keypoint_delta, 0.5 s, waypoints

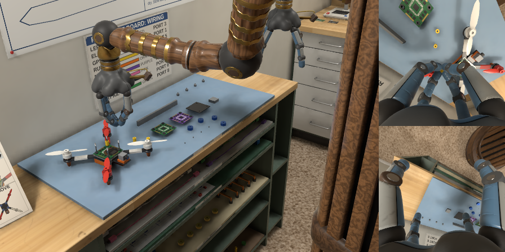R 324 537 1479, 0 100 0, -83 0 -55, 195, tips 0 -110 179, 109 0 179, 0 109 179, -109 0 179. L -253 625 1165, 0 100 0, 79 -1 -61, 7, tips 0 13 178, 13 0 179, 0 -14 179, -13 0 179. Base. Camera 1598, -2 49 87, 100 3 0

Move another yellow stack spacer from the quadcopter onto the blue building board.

R500500500 L543556566489500501513500504t500494497i488500493m500512494r512500493 B500500500
